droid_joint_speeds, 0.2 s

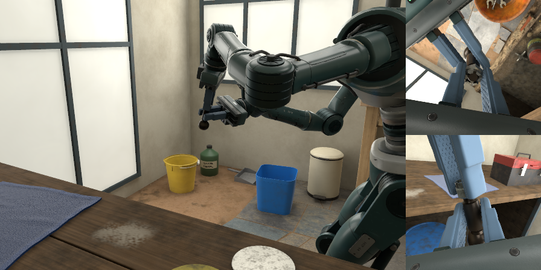R joints 25 -9 -45 85 -135 23 -53, 488 232 165, 49 87 -1, 81 -45 38, 20. L joints 67 61 -56 114 -100 85 -118, 473 237 199, 31 -23 -92, -17 94 -29, 21. Torso joints 430. Camera 11 1098 382, 47 -84 -28, -87 -49 -1

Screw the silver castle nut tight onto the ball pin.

[0.00, 0.00, 0.00, 0.00, 0.00, 0.00, 0.00, 1.00, 0.04, 0.01, -0.06, 0.01, 0.01, -0.02, -1.70, 1.00, 0.000]
